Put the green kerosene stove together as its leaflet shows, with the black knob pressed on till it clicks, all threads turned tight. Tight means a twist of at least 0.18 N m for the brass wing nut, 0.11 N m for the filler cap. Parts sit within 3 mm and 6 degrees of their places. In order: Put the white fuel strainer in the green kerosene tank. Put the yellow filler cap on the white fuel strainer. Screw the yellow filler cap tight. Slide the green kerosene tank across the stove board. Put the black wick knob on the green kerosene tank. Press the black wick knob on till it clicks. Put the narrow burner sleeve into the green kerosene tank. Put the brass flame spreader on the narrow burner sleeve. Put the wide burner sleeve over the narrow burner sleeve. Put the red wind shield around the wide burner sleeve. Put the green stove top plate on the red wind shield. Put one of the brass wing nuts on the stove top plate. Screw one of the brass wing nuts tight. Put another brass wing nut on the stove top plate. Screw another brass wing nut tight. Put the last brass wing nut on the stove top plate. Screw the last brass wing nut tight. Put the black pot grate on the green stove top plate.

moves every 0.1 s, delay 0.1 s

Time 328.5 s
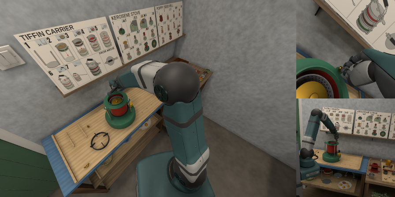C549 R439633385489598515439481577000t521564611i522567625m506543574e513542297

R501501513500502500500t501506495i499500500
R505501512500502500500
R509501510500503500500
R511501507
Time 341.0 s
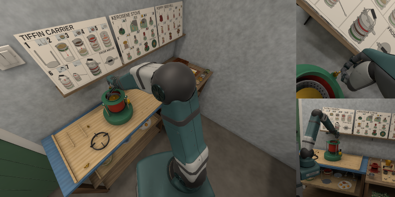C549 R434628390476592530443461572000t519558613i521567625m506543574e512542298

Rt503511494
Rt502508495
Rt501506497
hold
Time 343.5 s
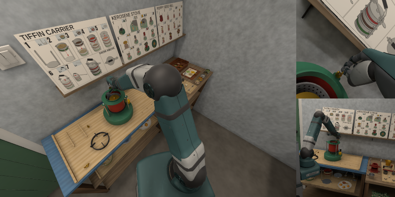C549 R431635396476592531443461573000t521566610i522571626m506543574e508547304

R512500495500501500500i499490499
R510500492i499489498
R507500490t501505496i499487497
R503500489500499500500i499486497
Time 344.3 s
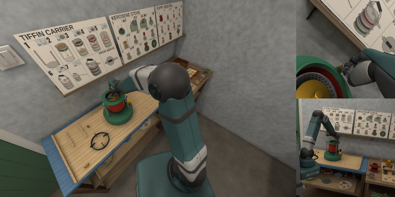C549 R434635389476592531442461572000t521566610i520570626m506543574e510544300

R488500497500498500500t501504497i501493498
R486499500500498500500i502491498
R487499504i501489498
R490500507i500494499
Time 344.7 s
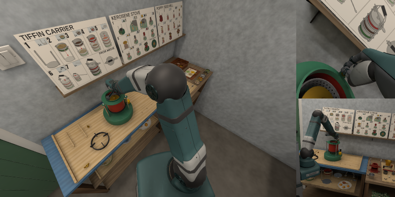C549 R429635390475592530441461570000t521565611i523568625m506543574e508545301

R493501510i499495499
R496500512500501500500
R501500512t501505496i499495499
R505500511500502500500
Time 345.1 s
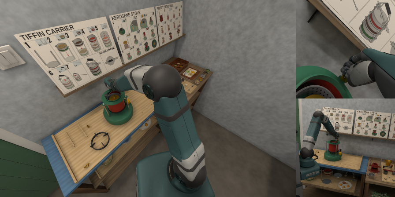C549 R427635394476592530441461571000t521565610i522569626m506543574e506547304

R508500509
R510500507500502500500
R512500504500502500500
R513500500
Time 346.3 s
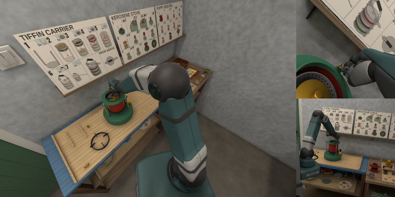C549 R434635390476592530442461572000t522566610i521570626m506543574e510544300

R493500495
hold
hold
hold
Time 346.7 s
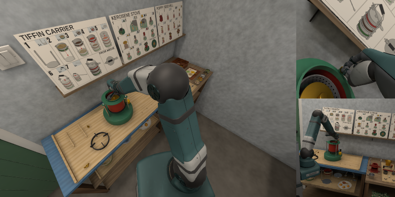C549 R432635389475592530442461571000t522566610i521570626m506543574e509544300

R494500500500499500500i500495499
R489500501
R488500504500499500500
R490500507
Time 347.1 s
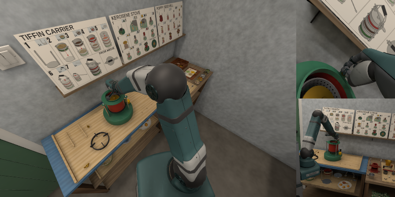C549 R429635389475592530441461571000t522566610i522569625m506543574e508545301

R493500510
R495500511
R498500508
R501500503
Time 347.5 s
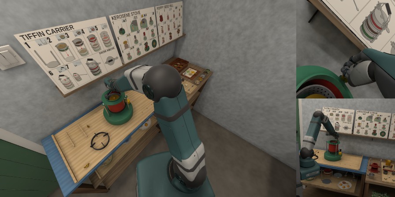C549 R427635393475592530441461571000t522566610i522569626m506543574e506547304

R502497497
R502495494t500505496
R502491494
R501489496
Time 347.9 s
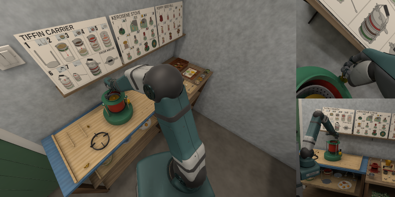C549 R427633391475592530441461570000t521566610i522570626m506543574e507546302

R500491499
hold
hold
hold
R501500499t503475514i499497500
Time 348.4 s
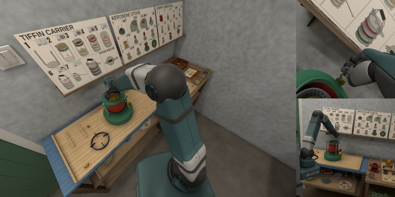C549 R427631391475592530441461570000t521566609i522570626m506543574e508545301

Rt503475513i499498500
Rt504475512
Rt505480505i500501500
Rt506482503
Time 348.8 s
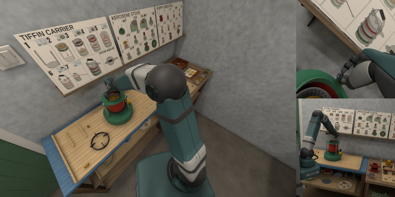C549 R428631390475592530441461570000t525541623i521568626m506543574e508545301

Rt506487501
Rt507493500
Rt505494500
Rt506498499
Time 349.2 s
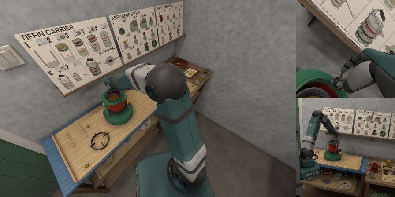C549 R428631390475592530441461570014t533527624i521569626m506543574e508545301

Rt506499499
Rt506500499
Rt506500499
R500500500501499499500t507501499
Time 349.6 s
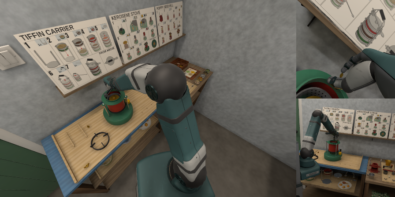C549 R428631390475592530441461570016t540525623i521569626m506543574e508545301

R502498498503496494500t506501499
R504496496505492489500
R506494494508488482500
R507494494511483477500
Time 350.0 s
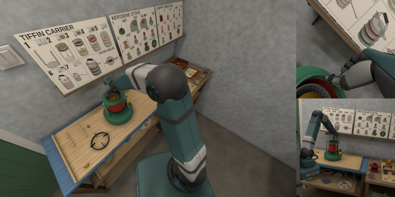C549 R429630389483593533431465563015t546526622i521569626m506543574e509544299

R505494495512480475500
R502495498512479475500
R497497501512478475500
R494500504512477475500
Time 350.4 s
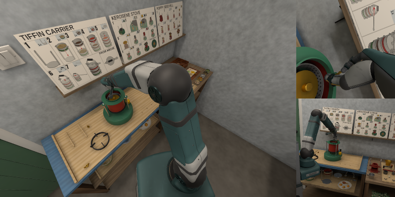C549 R432627389504588548407485535015t547526622i521569626m506543574e509544298

R491501507512476475500
R491501508512475476500
R491501508511475477500
R491501508511475477500
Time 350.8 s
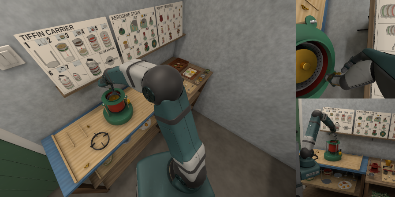C549 R428627392513574566401517500015t547526622i521569626m506543574e505547301

R491501509510474478500
R492501509510475480500
R494502507508479483500
R496505505506484487500
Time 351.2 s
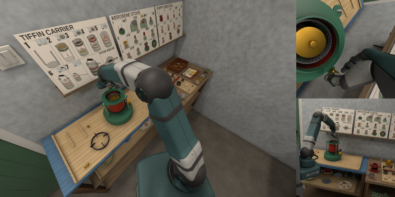C549 R424627396507560580417548471015t547526622i521569626m506543574e500551305

R498509503503491493500
R500513502501496497500
R501509501
R500503500
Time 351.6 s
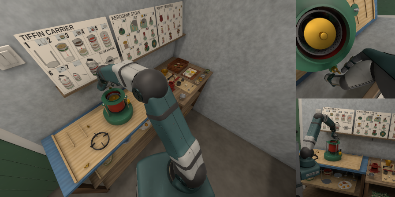C549 R423631397502556583426557463015t547526622i521569626m506543574e499552307

hold
hold
Rt499508500i500493500
Rt497521497i500488498
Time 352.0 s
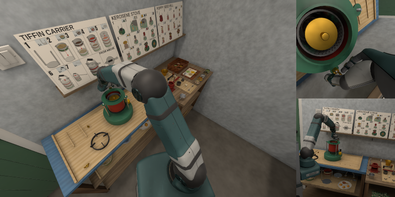C549 R423631397502556583426557463013t547527622i521568626m506543574e499552307

Rt497521496i500487497
Rt497521495i500485495
Rt496524491i500485494
Rt496524489i499486493
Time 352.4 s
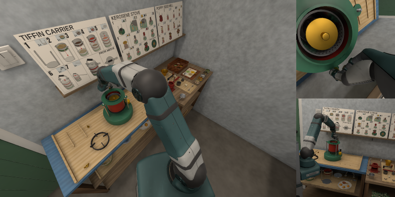C549 R423631397502556583426557463000t544544620i522554622m506543574e498552307

Rt496524488i498486493
Rt496524487
Rt496524487
hold
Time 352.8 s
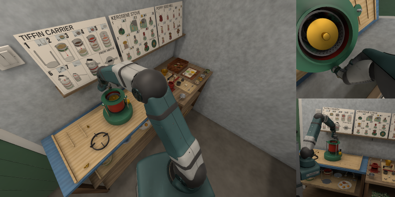C549 R423631397502556583427557463000t543550618i519550621m506543574e498552307

hold
hold
R499501500500501501500t512479502i499508500
Ri498507500
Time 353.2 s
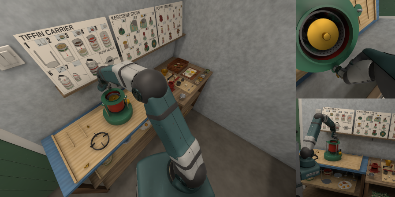C549 R423631397502556583427557463000t545551617i519550620m506543574e498552307

Rt512477503i498507500
Rt505481501i500512503
Rt496489502i502513504
Rt493496502i503510504
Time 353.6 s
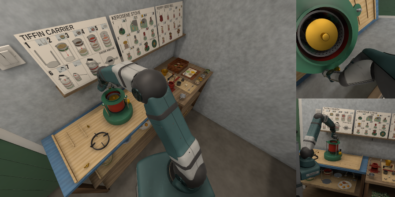C549 R423631397502556583426557464014t555524620i518564623m506543574e498552307

Rt493501501
Rt496502501i502501501
Rt497501500
hold
hold
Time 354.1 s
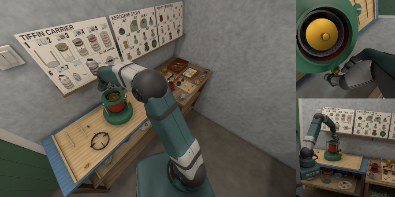C549 R423631397502556583426557464016t547525622i521569625m506543574e499552307

R500499501496509506500
R500498503491519512500
R501498505488526516500
R502499505485529517500
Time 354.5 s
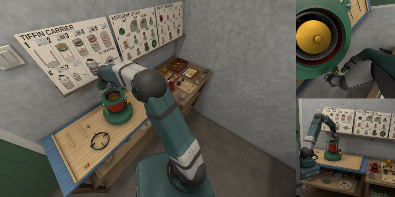C549 R424631398512566574412542477016t547525621i521569625m506543574e499553308

R502499506483531516500
R502499506483531515500
R503500505485527512500
R501495507488522509500
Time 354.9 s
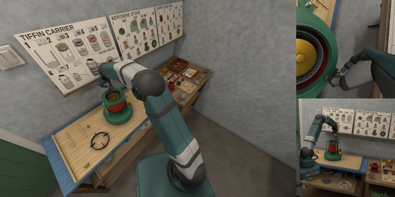C549 R426633399523583551403522508015t541526622i521569625m506543574e498555311

R497494509491516507500t506499499
R494494509t504496501
Rt503492502i500498500
Rt502489502i500497500
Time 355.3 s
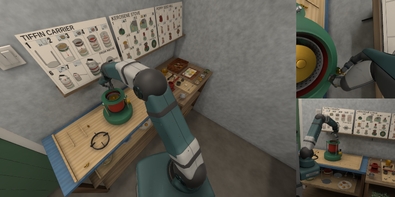C549 R427633399522585547403517515013t540528623i521569626m506543574e498554311

R492496508t503501501i500492500
Rt503518496i501487497
Rt502519496i501486496
R493496510
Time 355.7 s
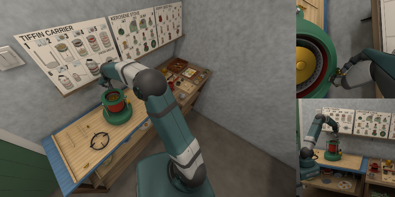C549 R426633398522586546403517516009t539531624i522568626m506542573e498554311

hold
R493496510t502512496
R493496511
Rt502509497m500501501
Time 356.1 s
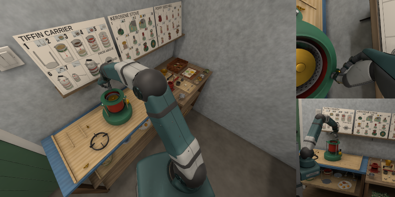C549 R424633396520587545402514517000t537540622i523565625m506542573e497554309

R496496514t502510497
Rt501511497
Rt501507498i500497499
Rm500501501
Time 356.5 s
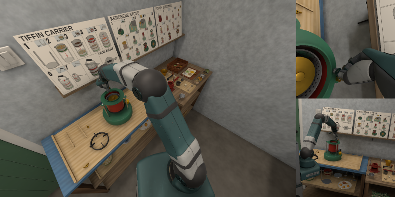C549 R423633395519587545402511519000t540551619i522554622m507542572e497554309

hold
R503496522t497487504i499500501
Rt505485502i499513503
R505496523t506485501i499513503
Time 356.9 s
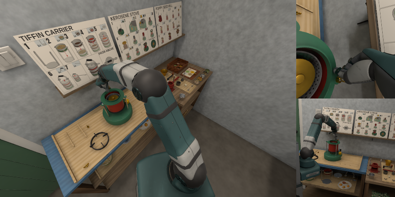C549 R422633395519588545402511519000t539545621i522556623m507541572e497553309

Rt502485501i499512502m500501501
Rt502482502i500506501
Rt502477503
Rt502475502
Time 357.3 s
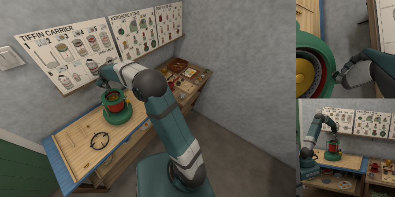C549 R423633395519587545402511518004t539536621i521568625m507541571e497553309

Rt502475501
Rt503475500m500501501
Rt503484500
Rt503494500
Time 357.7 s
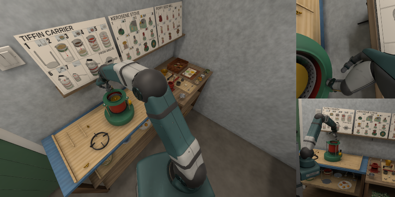C549 R423633395519587545402512518024t539515623i521568625m507541571e497553309

hold
Rt503498500
R504496521t503496500m500500501
R503492517495502496500
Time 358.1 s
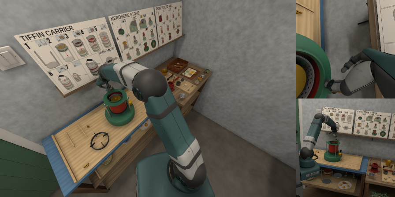C549 R423633395519587546402512518024t540515623i521568625m507541571e497553309

R502488513496502497500t503495500
R503483516495503496500t503495500
R505481521494504495500t503495499
R505485523494504496500t503496499m500501501
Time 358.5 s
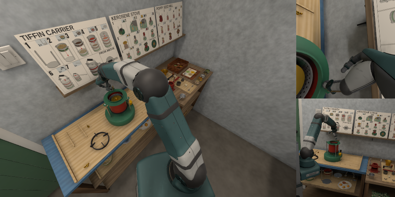C549 R424629396520587545402514517028t543511623i521569625m507539569e499553309

R503490521t503498499
R501494519t499499500
Rt498499501
Rt499496500i500493500
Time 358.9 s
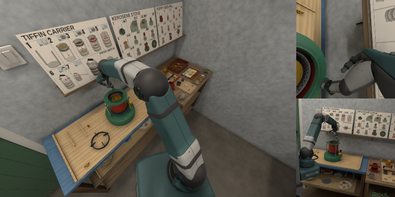C549 R426628397521586546403516516030t543509622i521569625m506538568e499553310

Rt504502499m501501502
R499498516t505505498i500492500
Rt504506499
Rt502504499
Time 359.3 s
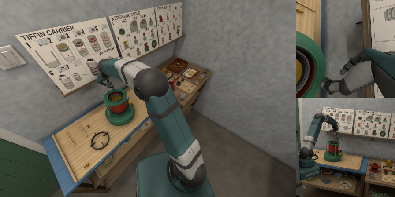C549 R425627397521586546403516516022t547512621i521560626m506538567e499553310

R498498515
Rm500501502
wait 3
Rt499512501i500507500
R499498516494505498500m500501501
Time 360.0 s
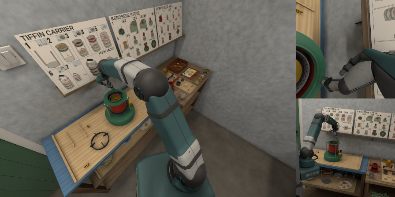C549 R425627397521586546402515516020t548514621i521560625m506537567e499553309

Ri500508500
hold
Rm501501502
Rm501501502
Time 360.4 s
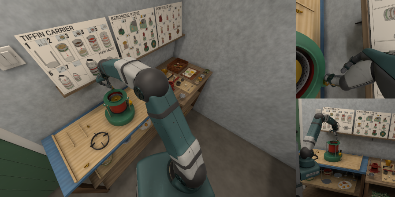C549 R425627397521586546402515516012t547525622i521568625m505537566e499553309

Rm500501501
Rm500501501
hold
R500498516
hold
Rm500501501
R501498514
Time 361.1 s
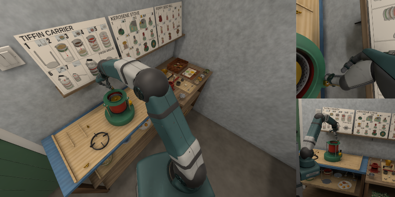C549 R424628396520587545402514517012t547525622i521569625m506537565e498553309

R507498503497502498500
R513499489500500499500
R522500485
R523498488
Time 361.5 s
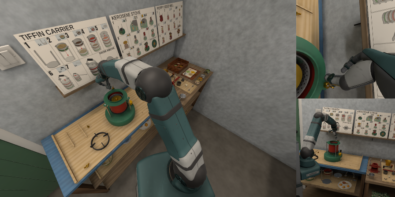C549 R428627392519586547402513517013t547525622i521569625m505538566e505548303

R514500495
hold
hold
hold
